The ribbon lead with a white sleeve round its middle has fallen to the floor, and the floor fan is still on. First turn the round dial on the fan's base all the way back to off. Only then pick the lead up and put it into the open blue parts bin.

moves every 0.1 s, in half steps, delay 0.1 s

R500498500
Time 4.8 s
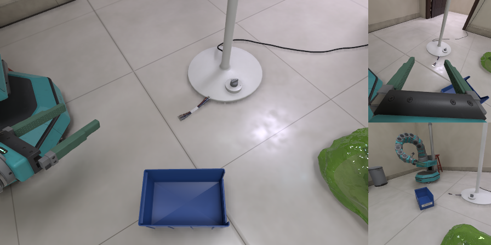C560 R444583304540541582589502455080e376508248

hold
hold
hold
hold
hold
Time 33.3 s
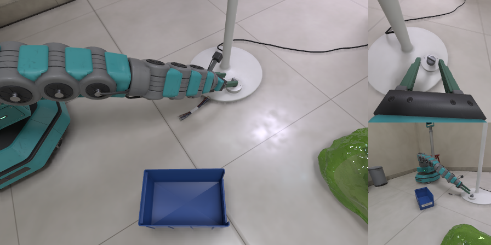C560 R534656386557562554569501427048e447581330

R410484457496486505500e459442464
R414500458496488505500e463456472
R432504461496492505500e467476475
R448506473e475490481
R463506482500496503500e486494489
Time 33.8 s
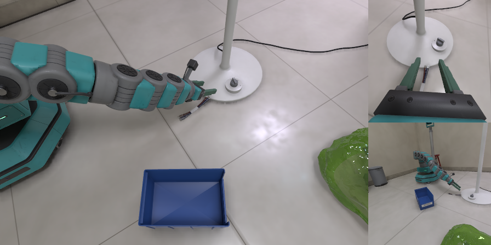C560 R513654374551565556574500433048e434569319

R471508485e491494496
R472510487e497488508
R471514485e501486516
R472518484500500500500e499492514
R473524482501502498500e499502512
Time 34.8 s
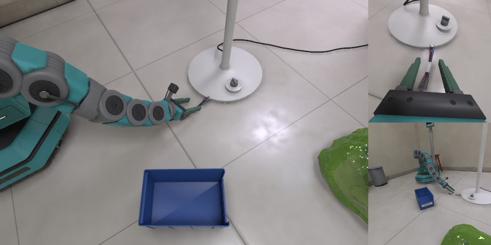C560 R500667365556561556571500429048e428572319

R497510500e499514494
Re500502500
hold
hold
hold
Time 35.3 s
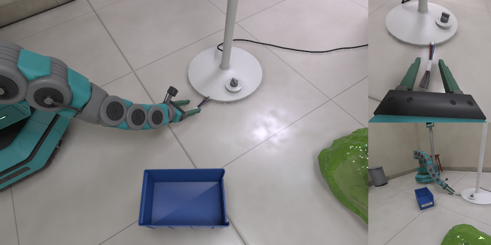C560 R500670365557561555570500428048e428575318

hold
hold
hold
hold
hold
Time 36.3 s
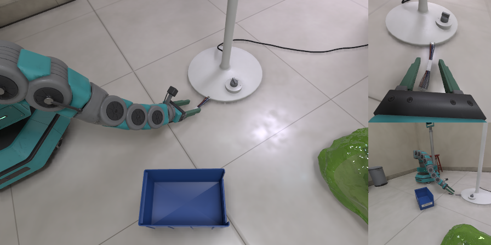C560 R500670366557561555570500428048e428575318

hold
hold
hold
hold
hold
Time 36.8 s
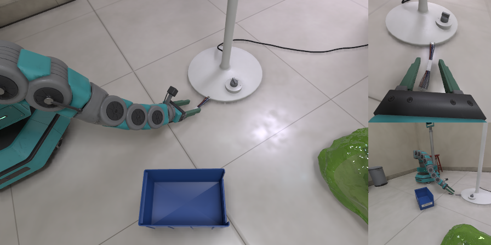C560 R500670366557561555570500428048e428575318

hold
hold
R502500501
R502506501e509506502
R503508502e512506504
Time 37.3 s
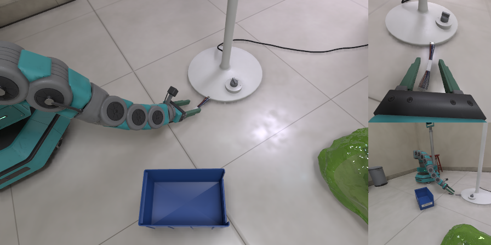C560 R500670366557561556570500428048e428575318

R506508502e513508502
R505508504e511506506
R504506501e510506503
R503506502e508506503
R503508502e510508503
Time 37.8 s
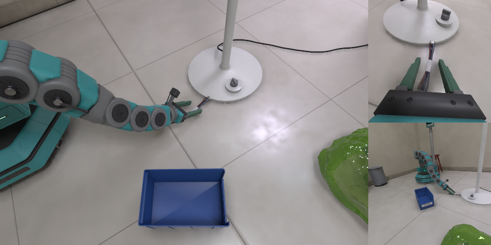C560 R501673366557561556570500428048e431577319

R503508502e510508503
R500504503e503506502
R500502500e498506499
Re501504498
R500500500
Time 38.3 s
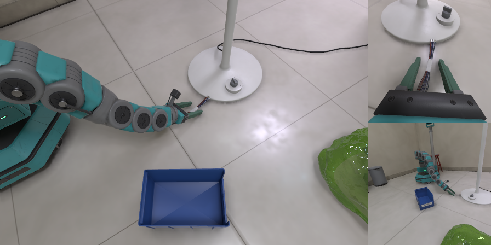C560 R501675367557561555570500428048e433578320

R500502500
R500502500
R500502500
R500498500
hold
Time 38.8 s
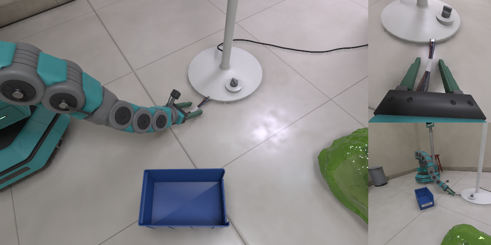C560 R501675367557561556570500428048e433579319

hold
hold
hold
hold
R500498500500500500460
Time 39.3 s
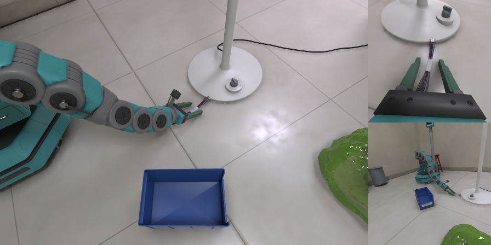C560 R502675367557561555570500428048e433579320

R500498500500500500460
R500498500500502500460
R499498502500500500460
R499498502500500500466
hold
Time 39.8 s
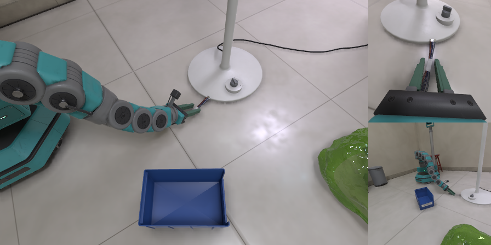C560 R502675367557561555570500428021e433579320

hold
hold
hold
hold
R501484496499502502500
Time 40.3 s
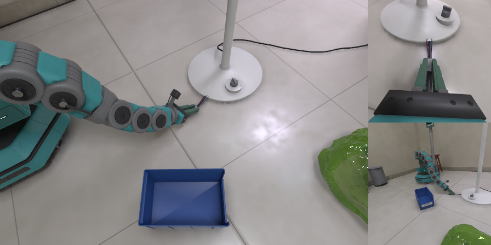C560 R501675367557561555569500428011e433579320

R501468488496504505500
R501450468493508512500
R503436447492512517500
R503432427491518518500
R502432418491520518500
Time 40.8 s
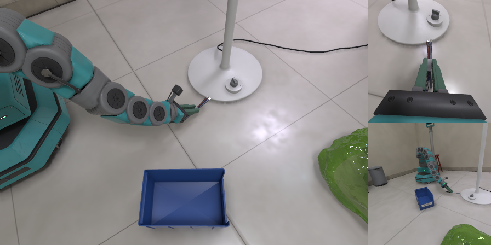C560 R502664357555568548563503423011e433565325

R499436412490522517500
R497440408491524516500
R495442404492526514500
R493444400492526514500
R490446397493526512500
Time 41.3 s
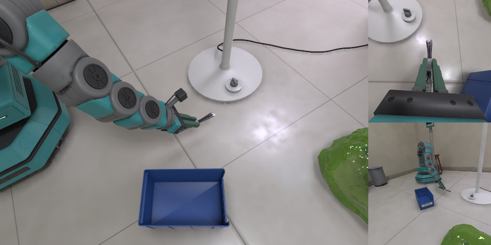C560 R502648332553579530544505410011e433542321

R489450399493528510500
R489452399493526510500
R488452400494524508500
R487456402494524508500
R485462401494522508500
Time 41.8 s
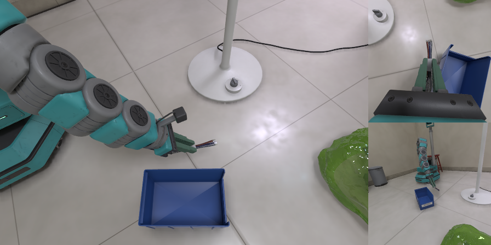C560 R499635304551585514521503402011e429527310

R485466398495520506500
R483472400496518505500
R488480416498514503500
R493488440499510502500
R497494468
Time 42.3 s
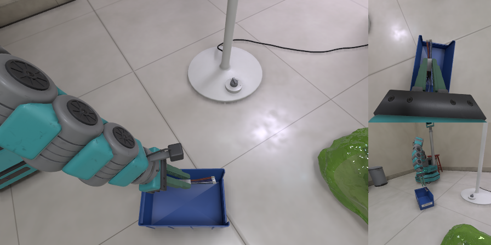C560 R496628279547588503505500400011e425522299

R497496490
hold
hold
R504516501
R510538500
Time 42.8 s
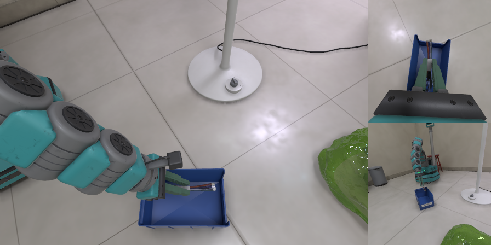C560 R495628276548588502504500400011e424522296

R507566500
R502588501
R499598502
R500600500
R500594500498500499500e512590484
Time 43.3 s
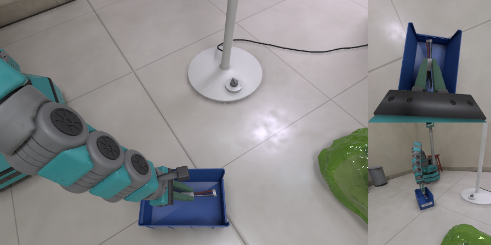C560 R497650276547588502504501400011e429537292

R499586502
R503564502
R501546498
R500536500
R500528500
